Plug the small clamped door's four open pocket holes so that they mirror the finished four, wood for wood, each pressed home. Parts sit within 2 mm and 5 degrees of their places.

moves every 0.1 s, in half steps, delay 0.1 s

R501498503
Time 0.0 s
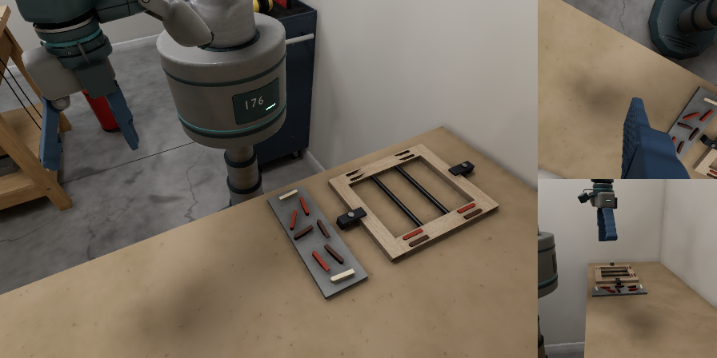C547 R442577337500600500582500558090e460447404

B496498500
B484494500
R497496505 B470488500
B457482500
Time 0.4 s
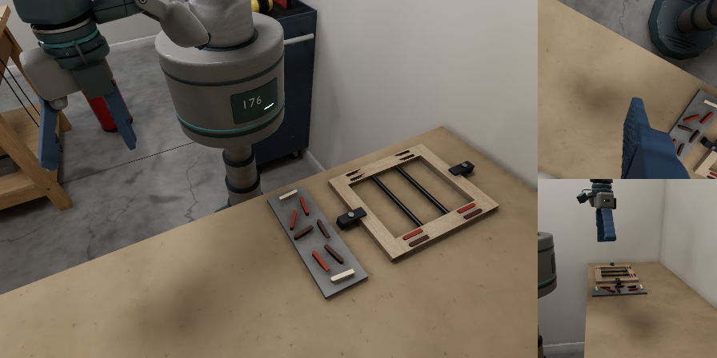C547 R440577338499600501582500558090e457447405

B449479500
B447479500
B451480500
B460484500
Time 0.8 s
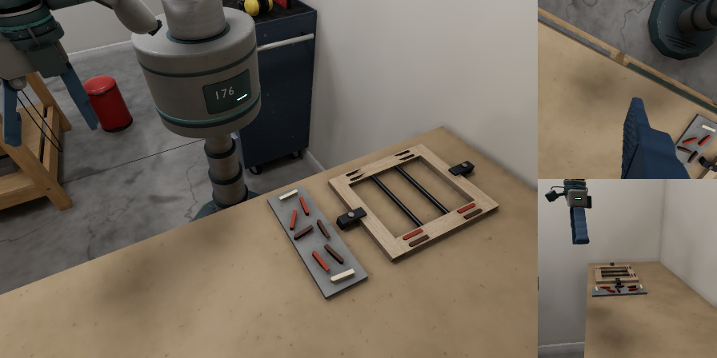C547 R421577350500600500582500557090e439447417

B473489500
hold
hold
hold
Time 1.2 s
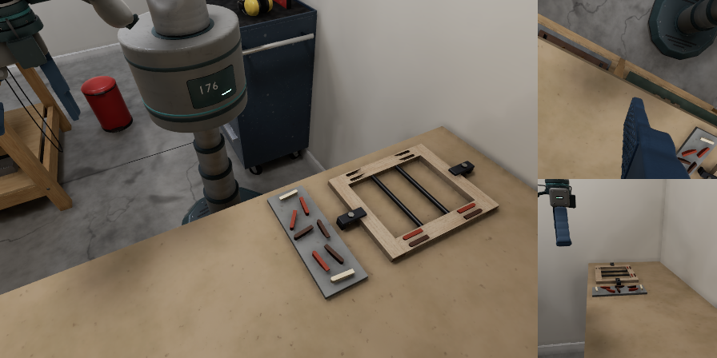C547 R410577357500600500582500558090e428447424

hold
hold
hold
hold
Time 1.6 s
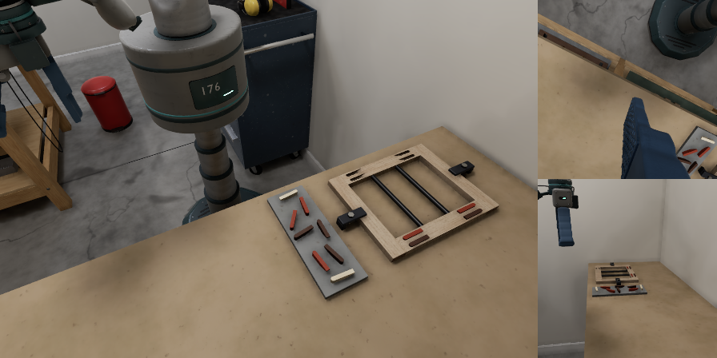C547 R411577356500600500582500558090e428447423

hold
R517500510
R535504520
R558510531
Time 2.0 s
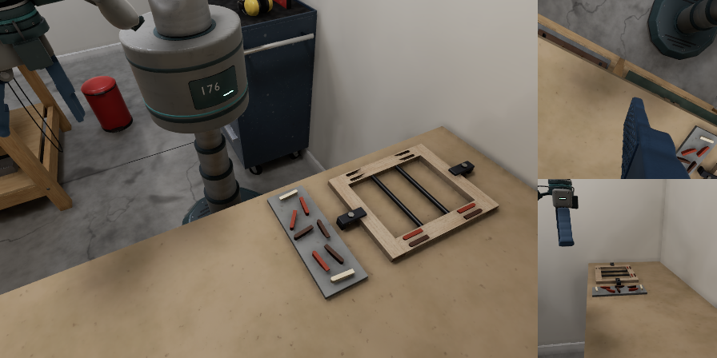C547 R413577357500600500582500557090e429447424

R579514540
R602518551
R617522557
R624524561
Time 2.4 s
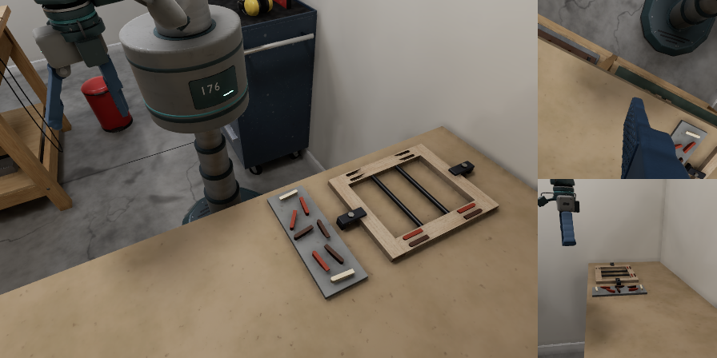C547 R431581366499600500582501557090e435445427

R624524561
R624526561
R625526559
R627524560
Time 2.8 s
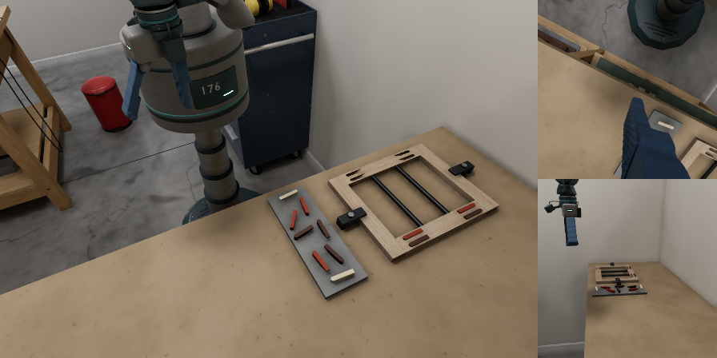C547 R457587377498600500582501558090e446444430

R627524560
R626526562
R624526561
R619524558
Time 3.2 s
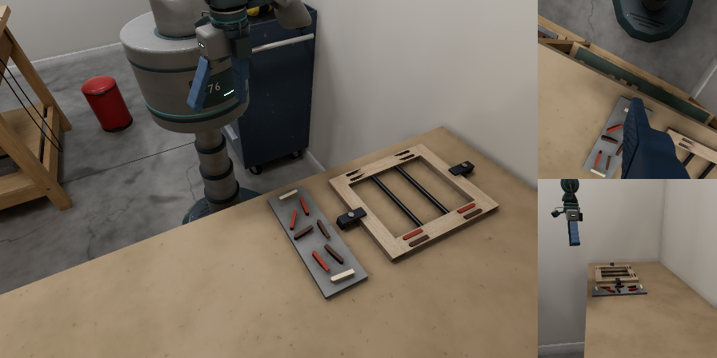C547 R480592388498600499582502558090e459445431

R613522552
R596518545
R578514537
R554510526
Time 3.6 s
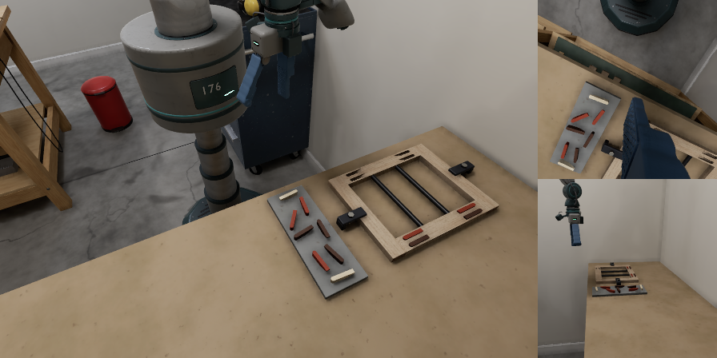C547 R506597400499600499582501558090e473449432

R536506518
R517502507
hold
R498498499
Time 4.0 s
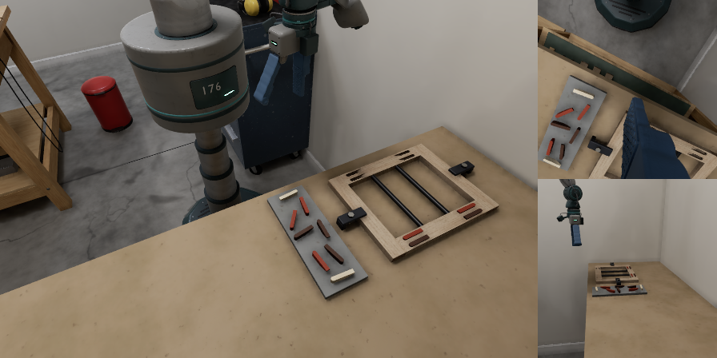C547 R512599403499600500582501558090e479451433

hold
R499498502500502500500
hold
R497500498498496499470
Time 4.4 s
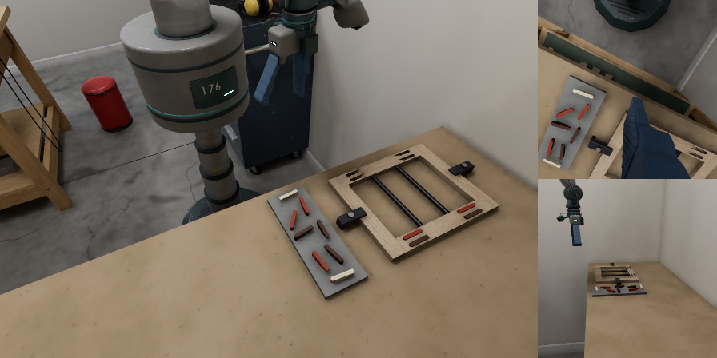C547 R513599403500600500582500557090e479451433

R495504493494486499500
R491514479488476498500
R488528464482470492500
R484548443477482480500
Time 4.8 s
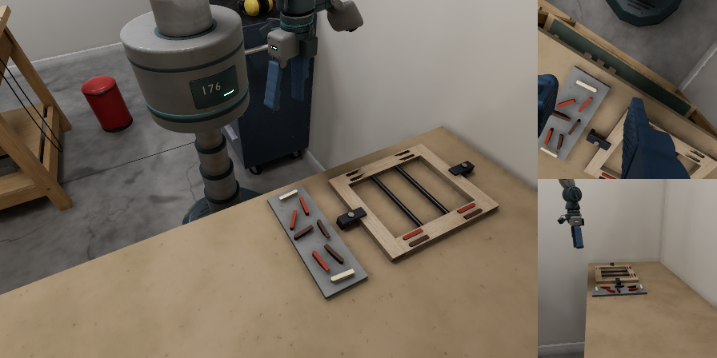C547 R512601399502600494575503567060e479451433

R482568423477506464500
R481574416481506457500
R483568421482482458500
R490558437485456462500
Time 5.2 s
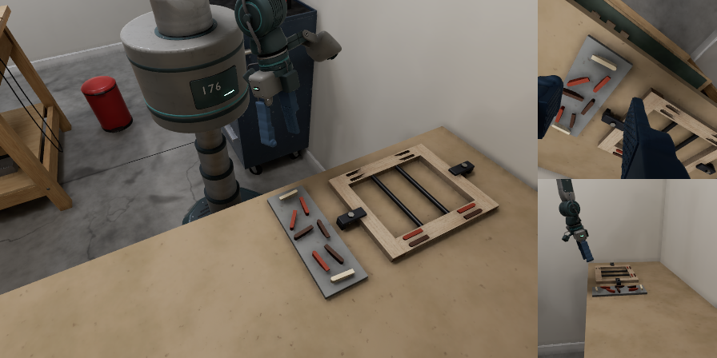C547 R509615384526595480572495570060e480460417

R496552454488442461500
R498550462491438458500
R501550466492436457500
R501550470492434457500
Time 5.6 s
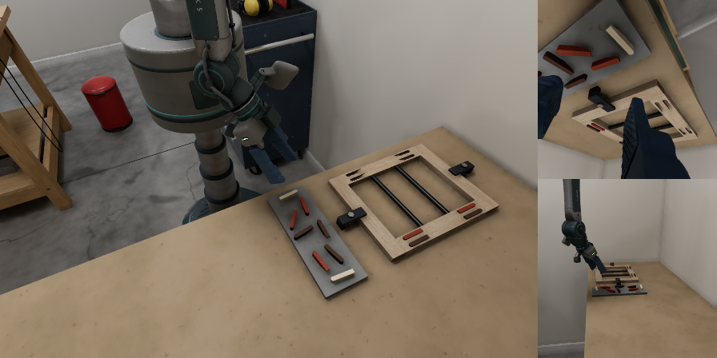C547 R508627374558581492534485593060e470478392

R502552476492436461500
R503552483491440467500
R505548491490450476500
R506542497493462484500
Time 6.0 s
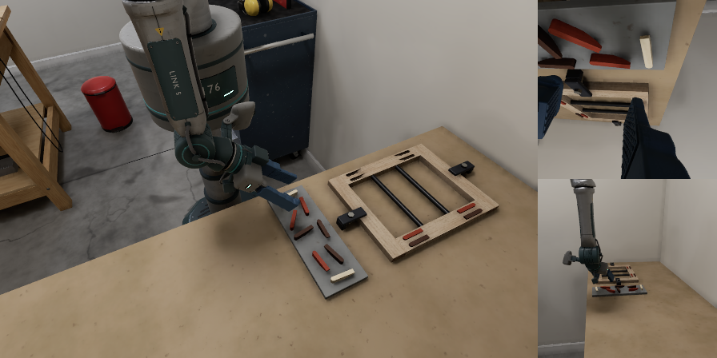C547 R509638368575563519485488598060e458502375

R509534500495478493500
R508524502498490496500
hold
R501500503
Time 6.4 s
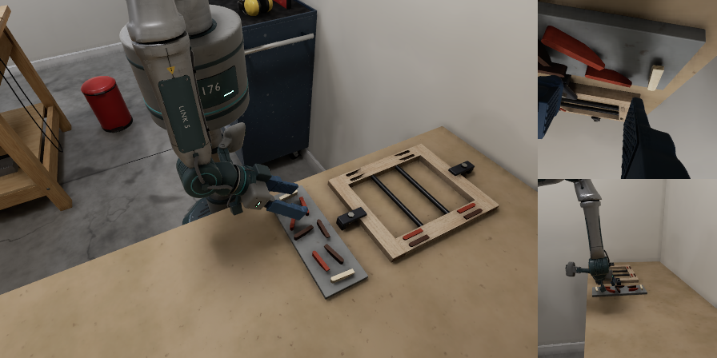C547 R510645368575559529469492595060e458514371

R501498503499500502500
hold
R501498503
hold
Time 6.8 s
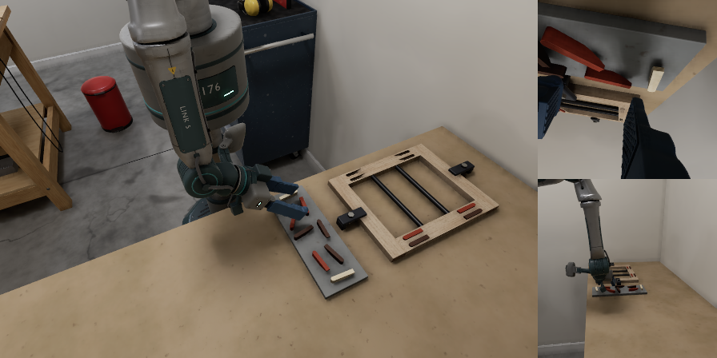C547 R510645368575559529469492595060e458514371

hold
R500496504
R500494504
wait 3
R511506509
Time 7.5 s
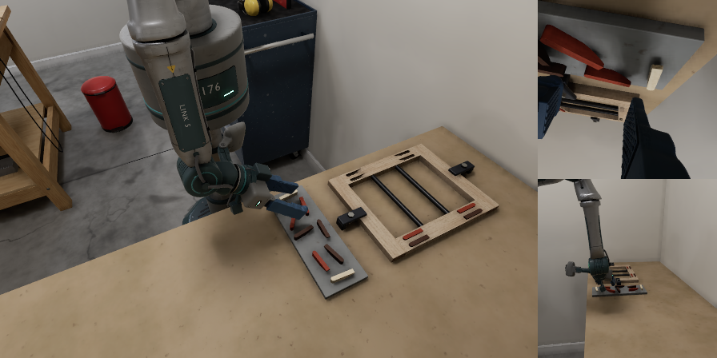C547 R510645368575559529469492595060e458514371

R523514513
R529518514
R525516512
R518512508
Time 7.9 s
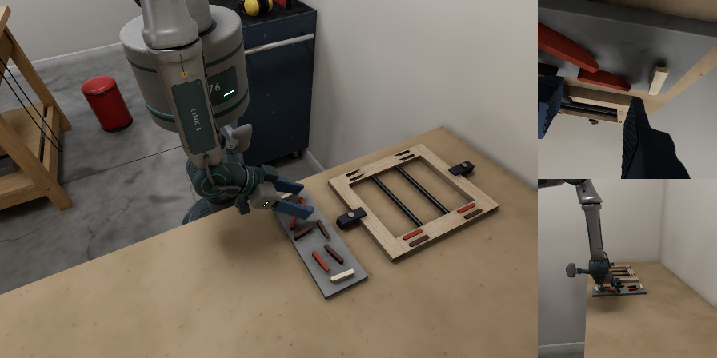C547 R515648370575559529469492595060e462516371

R510512506
R504510505
R502508504
hold
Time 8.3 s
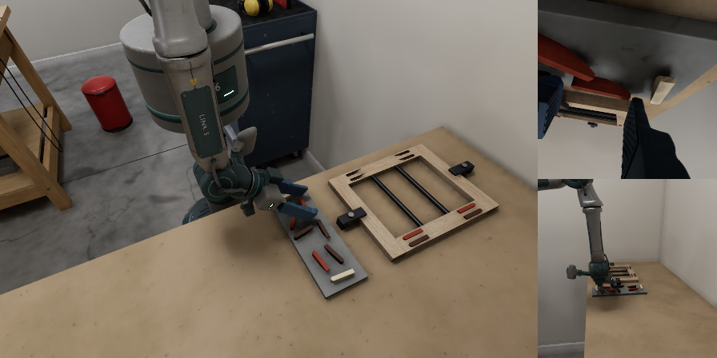C547 R517650371575559529469492595060e464519371

hold
R499498502
hold
hold
hold
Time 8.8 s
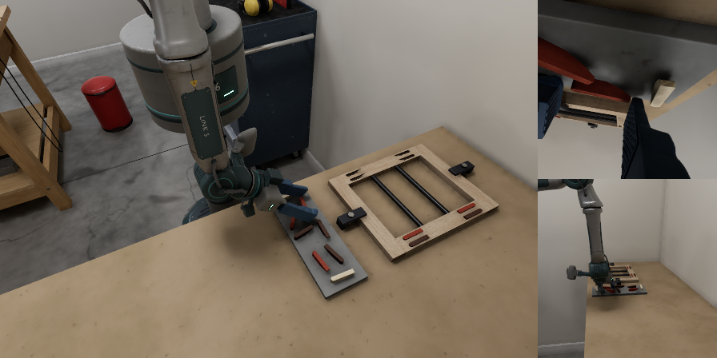C547 R517651371575559529469492595060e464520371

R501498503500500500482
hold
hold
hold
hold
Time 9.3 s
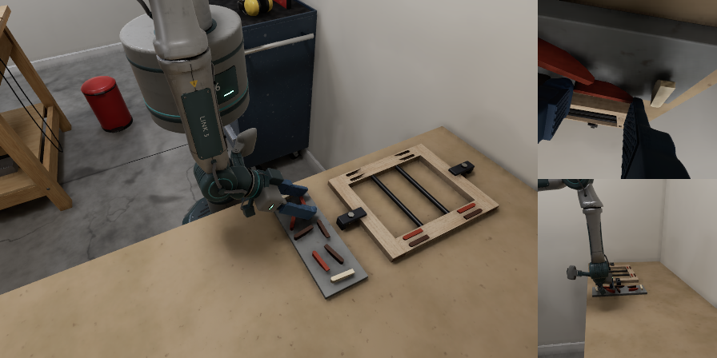C547 R517651371575559529469492595051e464520371

hold
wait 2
R502482504500502500500
R509464505500506500500
R525446509500518500500
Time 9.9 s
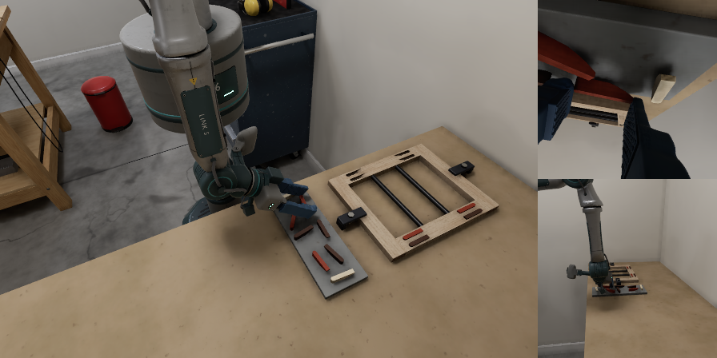C547 R517649371575559528471492595051e464519371

R541440516500532500500
R557446521500546500500
R567458524501554498500
R571470524499558497500
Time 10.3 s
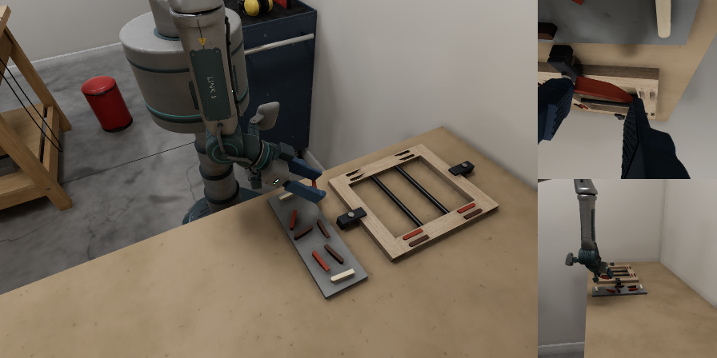C547 R527638374580560508497492600051e471507376

R570480523498560499500
R568488522498562499500
R565496523500562500500
R565502523498562499500
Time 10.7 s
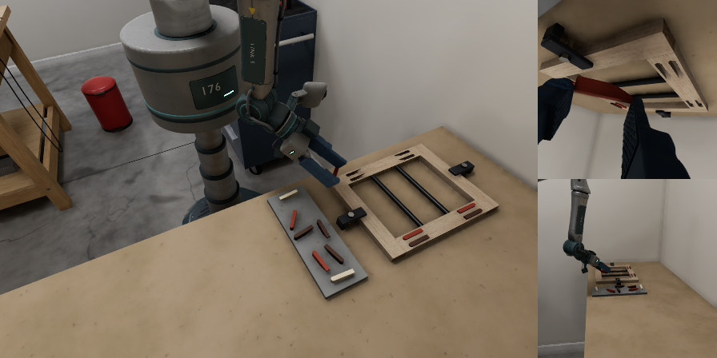C547 R541635379576559473539491592051e493502389

R565506523497562501500
R564512525497560501500
R560518525498558499500
R548524520498550499500
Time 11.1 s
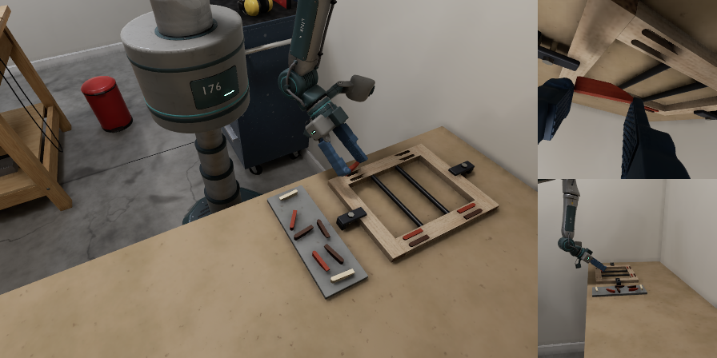C547 R555637384557560444574492567051e519503415

R539528517500540500500
R524530511501524498500
R510526506501512498500
R501514503
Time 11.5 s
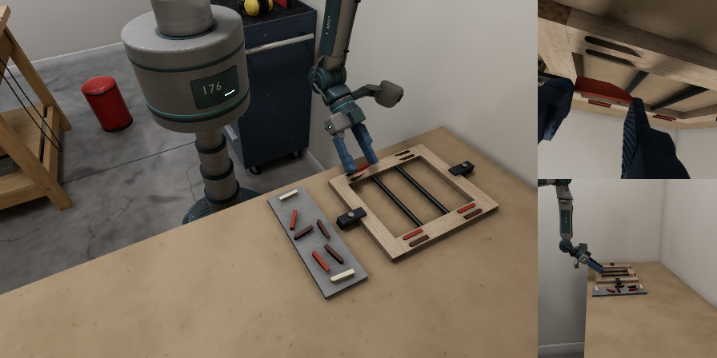C547 R562643387541559431588492546051e531510433

R499504502
hold
hold
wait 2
R497496498
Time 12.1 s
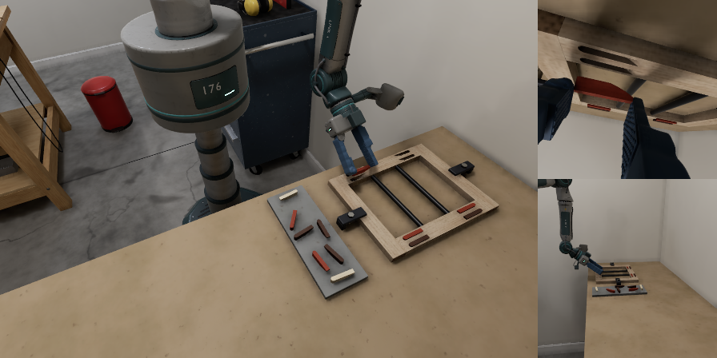C547 R563645387541560431589492546051e532512434

R498496496
R497496498
hold
hold
hold
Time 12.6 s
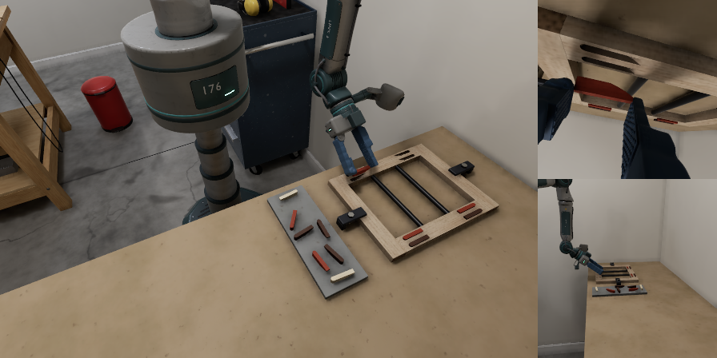C547 R563645386541559431589492546051e532512434

R502502504503502490500
R506506506508502482500
R504506505510500478500
R499502502510500478500
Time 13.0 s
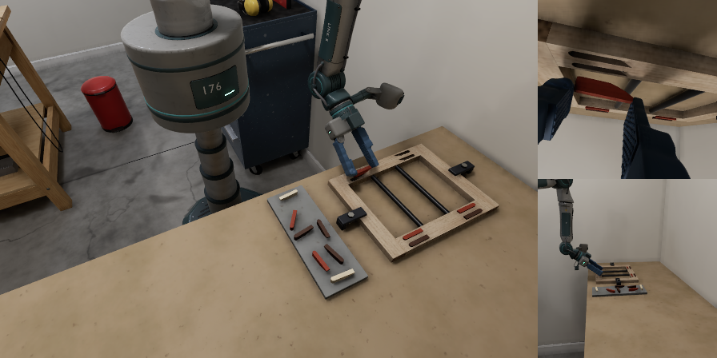C547 R564646387545558433588483544051e532513433

R496500500507500483500
R496500500504500489500
R497502501
R496502500
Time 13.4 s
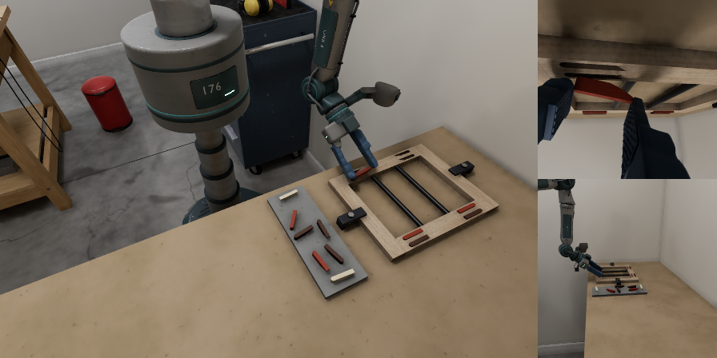C547 R564647387551556435586471543051e531515430

R494500499
R492498498
R490498497
R492498498
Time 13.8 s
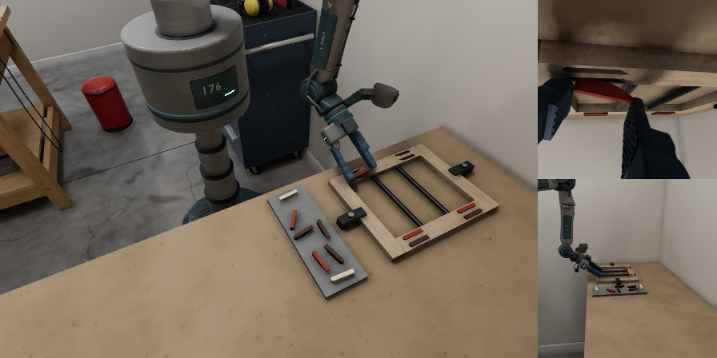C547 R563647387552556435586472543051e531516429

R496502500498500508500
R497506501493500517500
R499506502490500522500
R501508503491500520500
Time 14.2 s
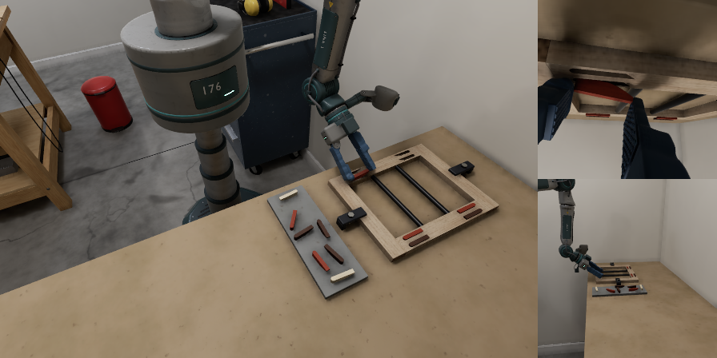C547 R562648387548558434587478544051e531516430

R501506503493500517500
R497504501496500511500
hold
hold
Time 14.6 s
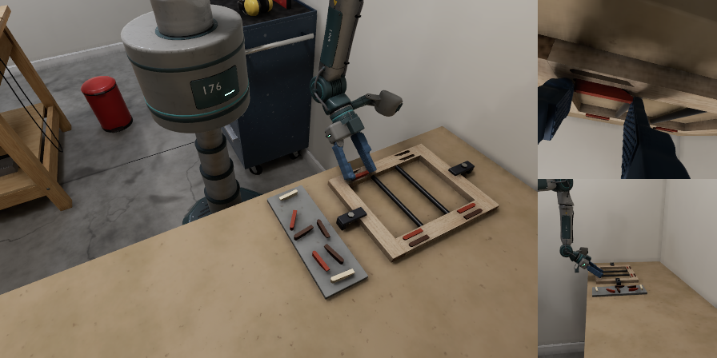C547 R563650387541560431589492545051e533517434

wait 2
R497496501498500499510
R497496501498500499509
R497498501500500500500
hold
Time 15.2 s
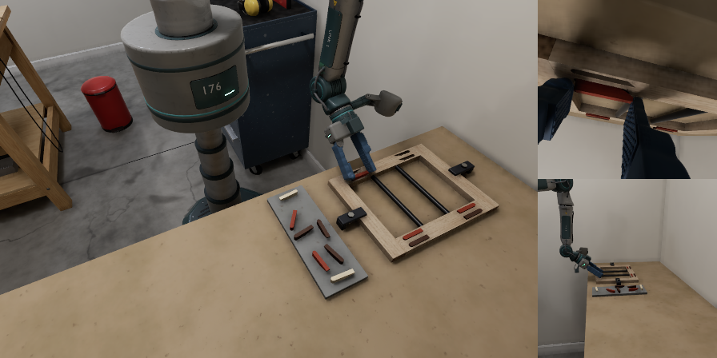C547 R563650387541559431589492545055e533517434

hold
hold
R499494502
R499488502498500503500
R497484501495500509500
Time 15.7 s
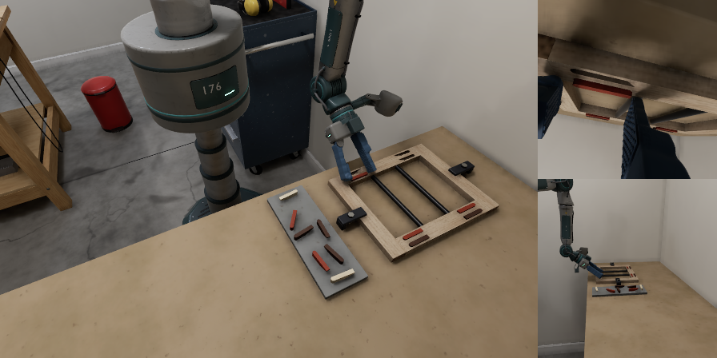C547 R563650387541560431589492545060e533517434

R483484493494500510500
R468490487494500510500
R460498482495500509500
R465502485496500507500
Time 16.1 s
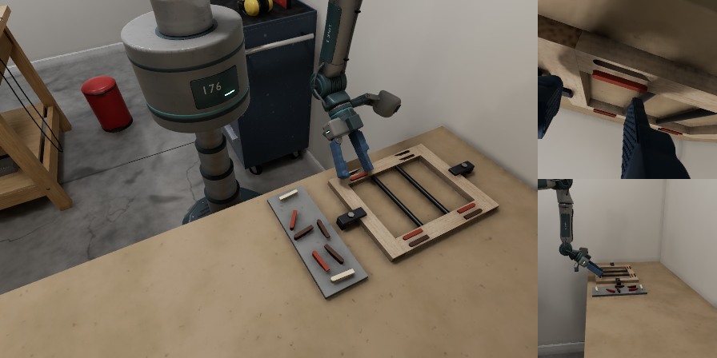C547 R559648385536560428589501545060e533515434

R477508492
R488510498
R494510499
R496510500
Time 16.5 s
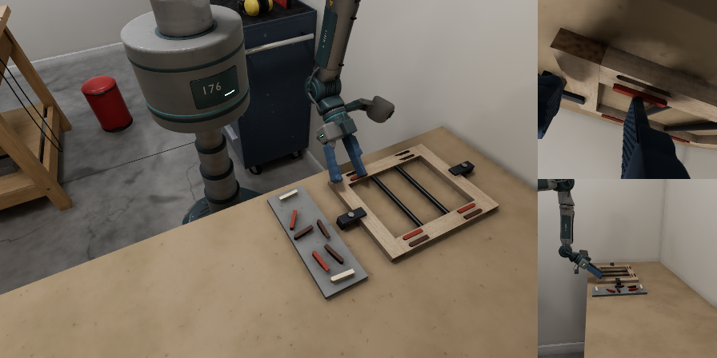C547 R555650383535559428589503546060e532517431

R494514499
R494518499
hold
hold
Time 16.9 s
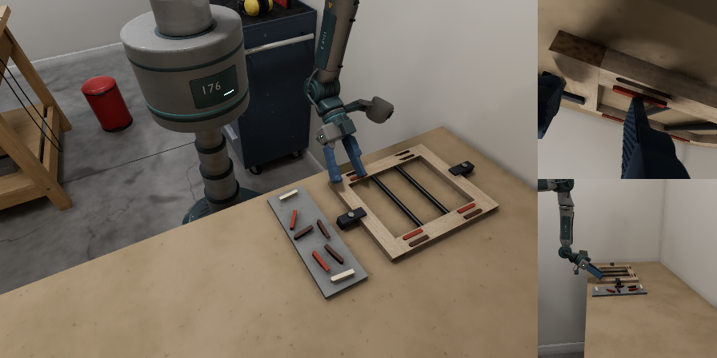C547 R555650383536558427589503545060e532518431

R490502497
R486484492
R470462481502498501500
R455442470502496497500
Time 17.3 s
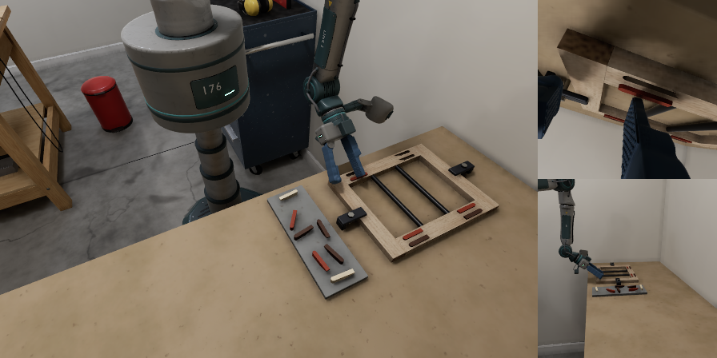C547 R554648382535559428589503546060e532517430

R432442454503494495500
R415450438503492495500
R407466429502490492500
R406480426502490492500
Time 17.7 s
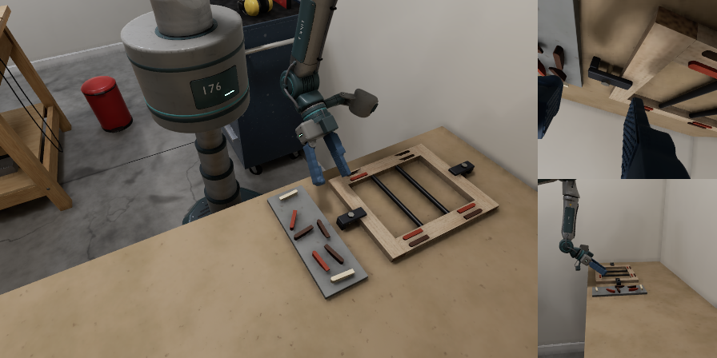C547 R539637371541560431586499550060e521506416

R410498428504490493500
R419510429504490493500
R438524439501492494500
R458532453500496496500
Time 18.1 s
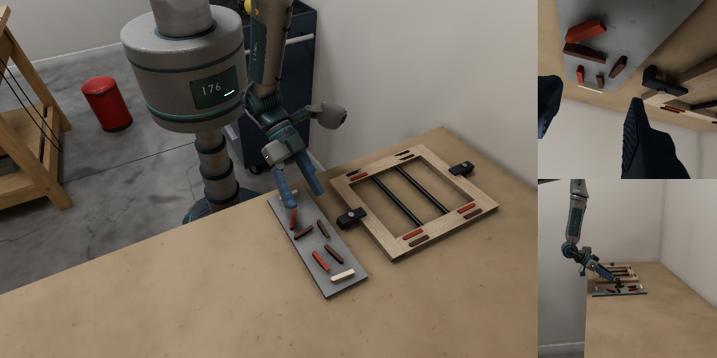C547 R521638356549559436582493557060e499506392

R480530470501498498500
R493524484
R500514496
hold
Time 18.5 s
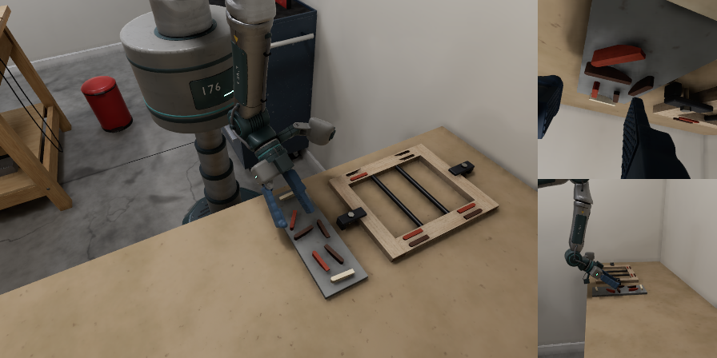C547 R518644350551558437581492558060e490512383

hold
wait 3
R501496503
hold
R501498503
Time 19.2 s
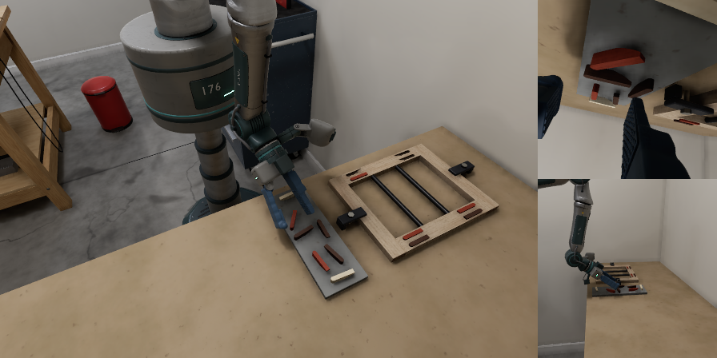C547 R518645350551559437581492558060e490513383

hold
hold
R506504494
R512512486500502500500
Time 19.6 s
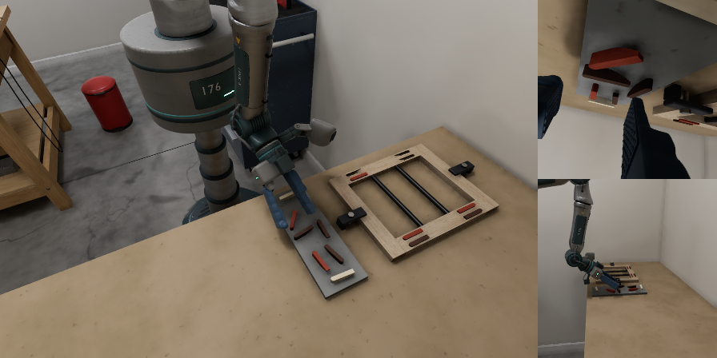C547 R518645350551559437581492558060e490513383

R515516481
R513514485
R509512489
R505510491
